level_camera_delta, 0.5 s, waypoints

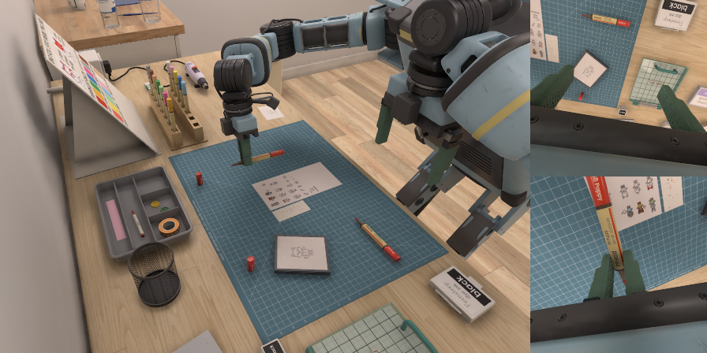R -42 563 723, 12 97 -22, 36 -25 -90, 14. L 234 361 476, 0 100 0, 45 0 -89, 110. Base. Camera 652, 1 65 76, 100 -1 0

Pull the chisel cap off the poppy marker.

R537487463493546478486 L491505502507485502456 B499500500
